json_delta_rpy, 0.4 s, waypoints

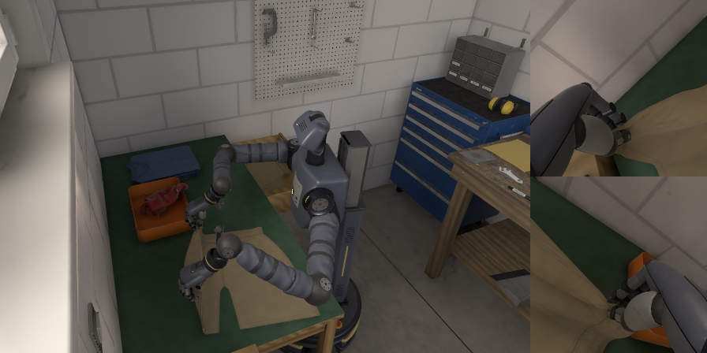R 560 75 271, 9 0 -100, 99 4 9, 0, tips 15 36 125, 22 51 126, 2 51 126, -13 47 122, -27 49 109. L 565 464 360, 9 0 -100, -99 -4 -9, 0, tips 17 -37 125, 22 -52 126, 2 -49 125, -12 -47 122, -27 -49 109. Base. Camera 471 1252 1333, -13 -81 -58, -99 16 1

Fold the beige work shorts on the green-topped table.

{"right": {"position": {"x": -4.6, "y": -0.3, "z": 3.3}, "rotation": {"roll": -0.1, "pitch": -0.6, "yaw": 0.0}, "thumb": {"thumb_x": 4.3, "thumb_y": 35.5, "thumb_z": -17.6}, "index": {"index_x": -3.7, "index_y": -21.5, "index_z": -10.3}, "middle": {"middle_x": 3.2, "middle_y": -10.5, "middle_z": -5.3}, "ring": {"ring_x": 0.2, "ring_y": -0.9, "ring_z": -0.5}, "little": {"little_x": 0.1, "little_y": 0.0, "little_z": 0.0}}, "left": {"position": {"x": -5.1, "y": 0.2, "z": 3.6}, "rotation": {"roll": 0.0, "pitch": -0.4, "yaw": 0.0}, "thumb": {"thumb_x": 2.0, "thumb_y": -33.3, "thumb_z": -16.1}, "index": {"index_x": -3.7, "index_y": 21.3, "index_z": -10.1}, "middle": {"middle_x": 2.8, "middle_y": 9.1, "middle_z": -4.9}, "little": {"little_x": 0.1, "little_y": 0.0, "little_z": 0.0}}, "base": {"forward": -88.5, "left": 0.0, "turn_left": 0.0}}
